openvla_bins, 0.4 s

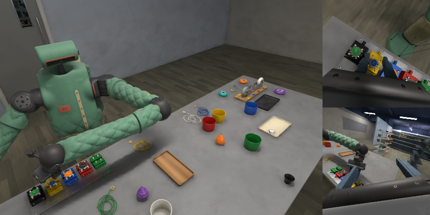R -660 151 684, 94 21 -25, -28 11 -95, 110. L -488 297 851, -46 58 67, 48 -47 74, 37. Base. Camera 768, -4 -84 -54

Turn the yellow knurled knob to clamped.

128 128 128 128 128 128 255 123 126 133 124 19 72 85 128 128 128
